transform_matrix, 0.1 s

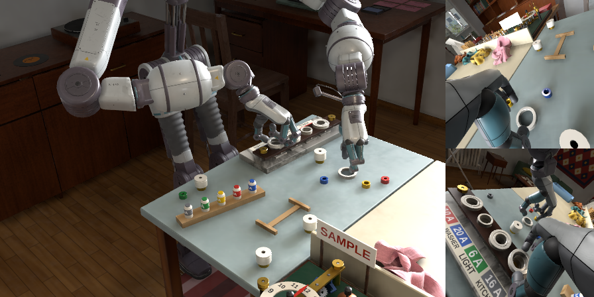R 534 -110 836, 1 0 -100, 94 34 1, 30, tips 24 24 135, 24 93 137, 9 55 79. L 748 -30 818, 0 -1 -100, -77 64 0, 36, tips 23 -20 140, 23 -96 141, 9 -55 93. Base. Camera 1504 -1176 1673, -65 57 -51, 68 73 -6
right matrix: -0.341 0.940 0.006 0.534 0.940 0.341 -0.002 -0.110 -0.004 0.005 -1.000 0.836; gripper: 0.030; thumb: 0.024 0.024 0.135; index: 0.024 0.093 0.137; middle: 0.009 0.055 0.079
left matrix: -0.644 -0.765 0.001 0.748 -0.765 0.644 -0.006 -0.030 0.004 -0.005 -1.000 0.818; gripper: 0.036; thumb: 0.023 -0.020 0.140; index: 0.023 -0.096 0.141; middle: 0.009 -0.055 0.093
base: 0.000 0.000 0.000

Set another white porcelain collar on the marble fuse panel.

right matrix: -0.341 0.940 0.007 0.534 0.940 0.341 -0.002 -0.110 -0.004 0.006 -1.000 0.831; gripper: 0.015; thumb: 0.024 0.028 0.134; index: 0.025 0.088 0.136; middle: 0.009 0.055 0.080
left thumb: 0.023 -0.019 0.140
